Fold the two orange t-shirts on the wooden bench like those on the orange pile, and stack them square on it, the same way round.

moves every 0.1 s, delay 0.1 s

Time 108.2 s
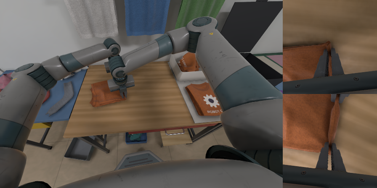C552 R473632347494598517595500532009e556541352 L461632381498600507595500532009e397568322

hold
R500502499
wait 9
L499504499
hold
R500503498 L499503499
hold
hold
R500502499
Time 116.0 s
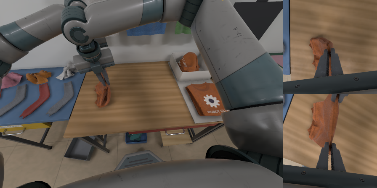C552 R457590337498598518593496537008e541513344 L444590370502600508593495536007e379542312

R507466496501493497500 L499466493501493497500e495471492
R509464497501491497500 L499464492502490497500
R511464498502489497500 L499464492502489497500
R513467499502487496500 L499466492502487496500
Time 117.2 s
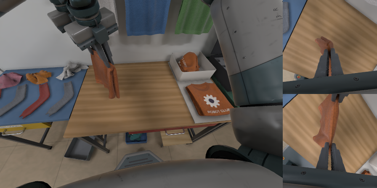C552 R470564340500597525568482571008e554502341 L444564364508598518568482571007e375527306

R528491515504483497500e531502502 L514491500504483497500
R527492516504483497500e532502501 L515492500504484498500
R527493516504484497500 L516493499504484498500
R526495517504484497500 L516494499504484498500
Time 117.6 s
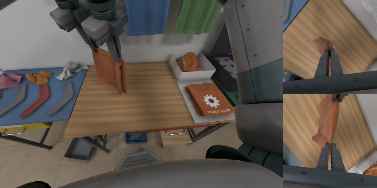C552 R480561346498596529549476583008e565502341 L449562365507597524550476583007e377523307

R525495517504485498500 L516495500504484498500
R523497517504485498500 L515496500504485498500
R521497516505486498500 L514498500504485498500
R519498515505486498500 L513499499505486498500
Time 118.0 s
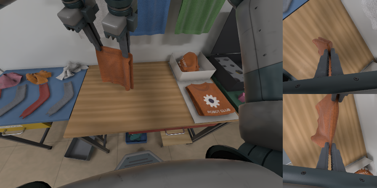C552 R487560352495594533535471589008e575505341 L454560365504596529536471589007e380521308

R517498515505487498500 L512499499505486499500
R515499515504487499500 L512498500505487499500
R514499515504488499500 L512498501504488499500
R514499515504488499500 L512499501504488499500
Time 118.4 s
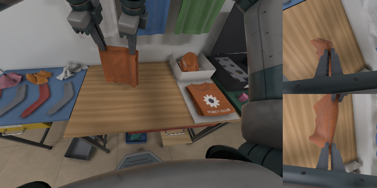C552 R492560358491593537520466592008e583508341 L458560365501594535520466592007e383519310

R513499515505489499500 L511499501504489499500
R512499514505489500500 L510499501504489499500
R511499514504489500500 L510499501504490500500
R511499513504490500500 L509499501504490500500
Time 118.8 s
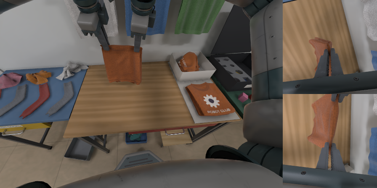C552 R497560364485591540505460592008e590512340 L462560366496592539506461592007e387518312

R510499513504491500500 L509499501504490500500
R509499512504491500500 L509499501504491500500
R508499512504492500500 L508499501504491500500
R507499511503492500500 L507499501503492500500
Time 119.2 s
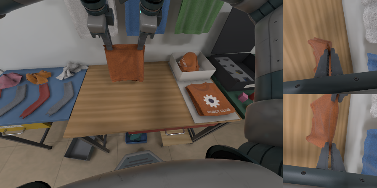C552 R500560368481589542495457590008e596515339 L465560367491590543496457590007e391516314

R507499511503493500500 L507499502503493500500e512494504
R506499509503493500500 L506499502503493500500
R505499508503494500500 L506499501503494500500
hold
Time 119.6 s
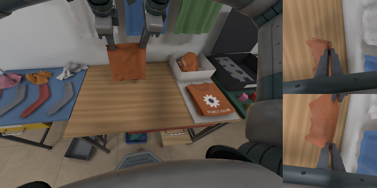C552 R502560372478588543489454588008e601518338 L467560368488589545490454588007e395514315

R501498502
hold
L499499499
hold
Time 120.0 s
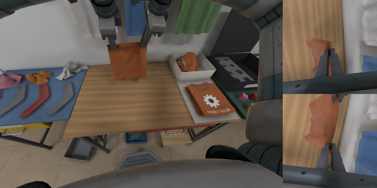C552 R503560373477587543487453587008e601518338 L468560368487588545488453587007e396514315

hold
hold
R499499498
R498499498
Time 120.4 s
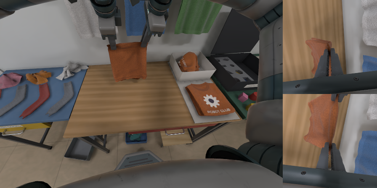C552 R503560373477587543487453587008e601518338 L468560368487588545488453587007e396514315

hold
hold
hold
hold
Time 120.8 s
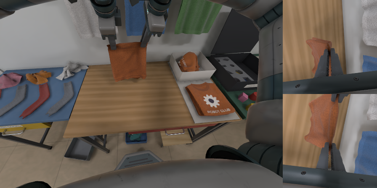C552 R502560373477587543487453587008e601518338 L468560368487588545488453588007e396514315

hold
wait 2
B499498500
B496493500
B492486500
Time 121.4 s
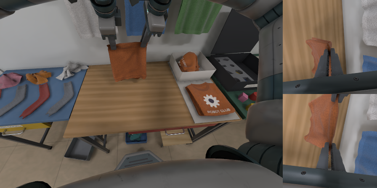C552 R503560373477587543487453587008e602518338 L468560368487588545487453588007e396514315

B487478500
B483471500
B479464500
B475458500
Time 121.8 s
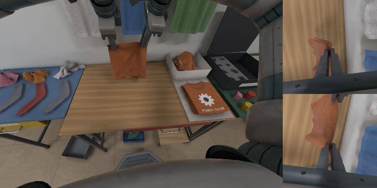C552 R503560372477587543487453587008e604518337 L468560368487588545488453587007e398514314

B471452500
B469447500
B467443500
B465440500
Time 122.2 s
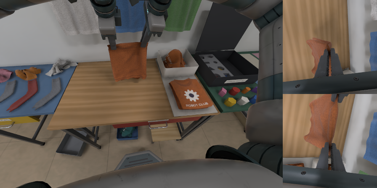C552 R503560373477587543487453587008e605518337 L468560368487588545488453587007e399514314

B463438500
B463437500
B462436500
B462436500
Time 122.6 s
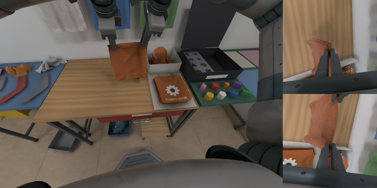C552 R502560373477587543487453587008e604518337 L468560368487588545488453587007e399514314

B463438500
B465441500
B467444500
B469447500
